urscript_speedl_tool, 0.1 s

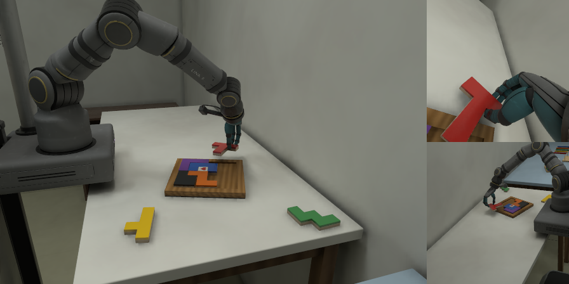R 60 348 908, -6 100 0, 38 3 93, 23, tips 13 21 104, 17 56 105, 3 56 105. Base. Camera 1188, 0 35 94, 100 0 0

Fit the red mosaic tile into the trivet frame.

speedl(in_tool([-0.010, -0.120, 0.023, -0.02, 0.05, -0.77]), a=5)
rq_move(230)
set_thumb([0.000, 0.000, 0.000])
set_index([0.000, 0.000, 0.000])
set_middle([0.000, 0.000, 0.000])
set_base([0.000, 0.000, 0.00])
